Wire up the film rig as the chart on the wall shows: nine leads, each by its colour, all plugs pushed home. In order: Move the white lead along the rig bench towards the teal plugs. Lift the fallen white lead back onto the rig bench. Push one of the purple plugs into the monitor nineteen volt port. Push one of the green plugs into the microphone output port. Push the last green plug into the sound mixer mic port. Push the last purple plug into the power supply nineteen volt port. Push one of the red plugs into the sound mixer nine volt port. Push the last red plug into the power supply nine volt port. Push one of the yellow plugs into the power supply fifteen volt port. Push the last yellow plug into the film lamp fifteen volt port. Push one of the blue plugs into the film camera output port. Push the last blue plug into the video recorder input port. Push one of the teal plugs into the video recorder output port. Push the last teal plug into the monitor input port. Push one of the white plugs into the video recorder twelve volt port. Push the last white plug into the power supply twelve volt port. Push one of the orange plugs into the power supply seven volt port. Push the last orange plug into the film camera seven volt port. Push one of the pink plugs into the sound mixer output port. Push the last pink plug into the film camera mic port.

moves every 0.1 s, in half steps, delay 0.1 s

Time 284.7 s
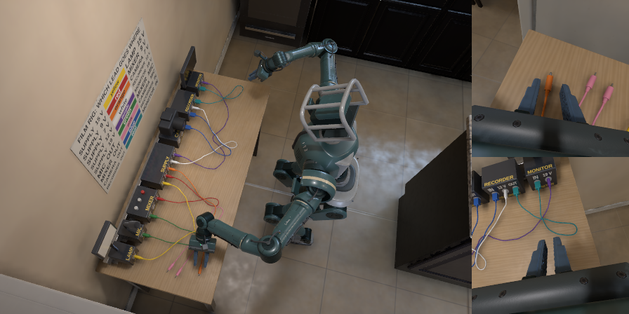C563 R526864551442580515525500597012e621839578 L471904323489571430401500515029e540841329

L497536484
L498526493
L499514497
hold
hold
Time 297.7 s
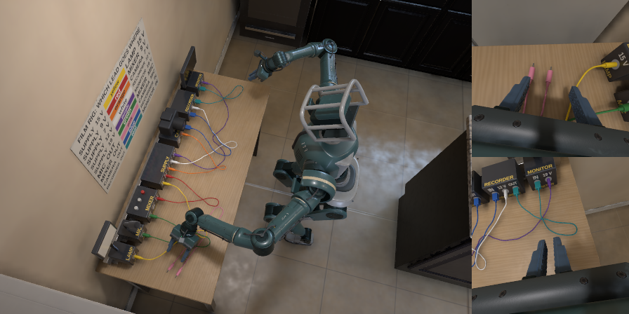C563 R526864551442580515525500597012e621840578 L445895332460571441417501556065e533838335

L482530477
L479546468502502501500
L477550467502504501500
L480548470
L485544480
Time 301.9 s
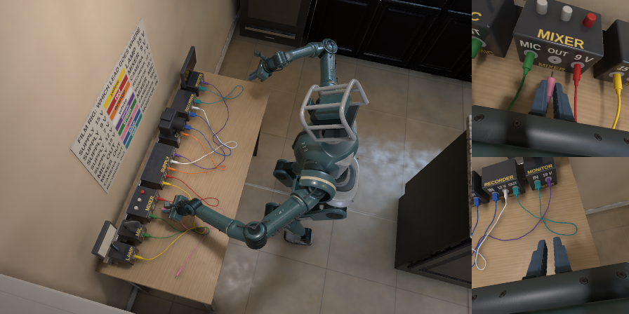C563 R526864551442580515526500597012e621840578 L427903386432571518525500597011e527840342

L491502501500502500500
L482502505499504502500
L479502506
L479500506
L482500505
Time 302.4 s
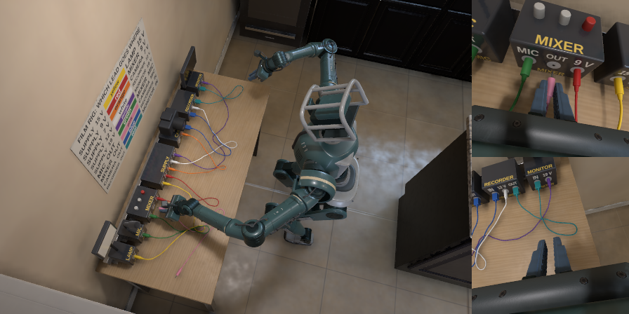C563 R526864551442580515526500597012e621840578 L424903387432570519527501596011e525841344

L486502504
L487500502
L488500505
L486498504
L486500504
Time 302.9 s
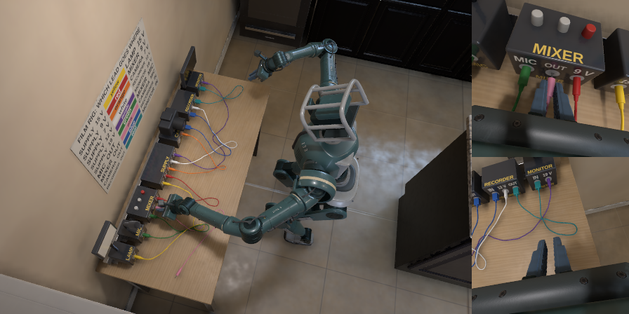C563 R526864551442580515525500597012e621840578 L420903388432570519527501596011e523842347

hold
hold
hold
L491500503
L484500505501500503500
L479500506
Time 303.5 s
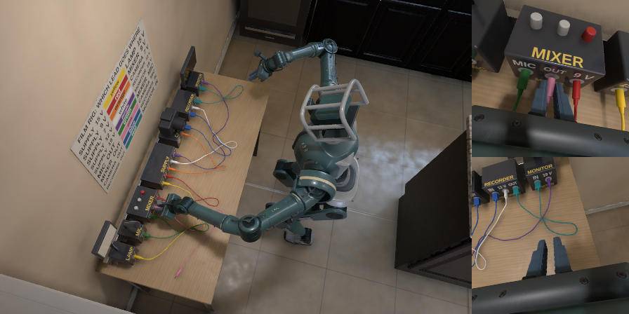C563 R526864551442580515525500597012e621840578 L418903389432571519527501596011e522842349

L479500506503500505500
L482500505
L482500505
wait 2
L486500504501500504500
L491502501499500502500
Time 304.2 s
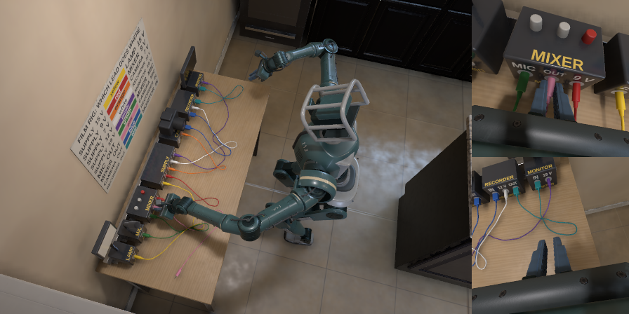C563 R527864551441580515525500597012e621840578 L418903389432571519527500596011e521843350

L497502501
L503502499
L504502499500502500500
hold
hold
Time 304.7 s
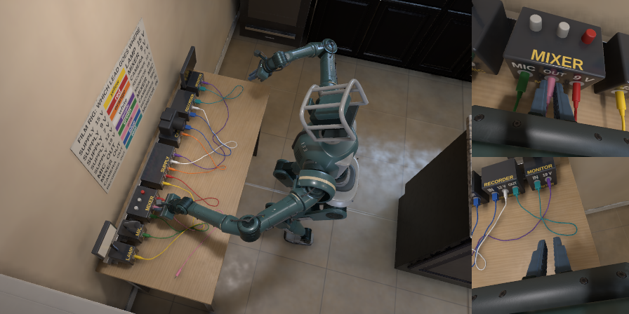C563 R526864551442580515526500597012e621840578 L418903389432570519527500596011e521843349

L504502501501500498513
hold
L503500499
hold
L503498499
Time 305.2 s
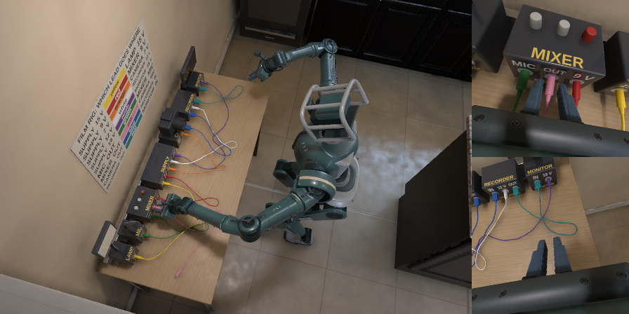C563 R526864551442580515526500597012e621840578 L418903389432571519527500596024e522843349

L517482493
L535466484500496500500
L552456464500486500500e540464450
L557458449500476500500e550470443
L550470438500470500500
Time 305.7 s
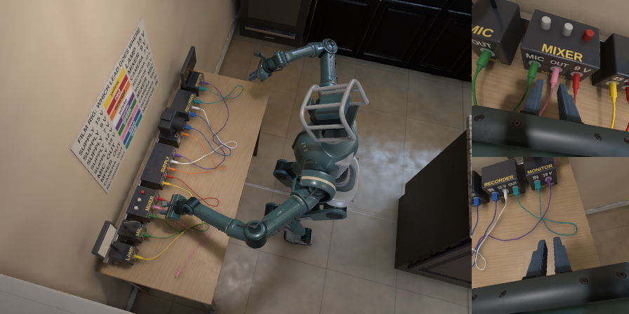C563 R526864551442580515525500597012e621840578 L425897385431571517523500597024e527838342

L538484437500466500540
L529496438500464500500
L524498438500462500500
L522502438500462500500
L522504440501464498500
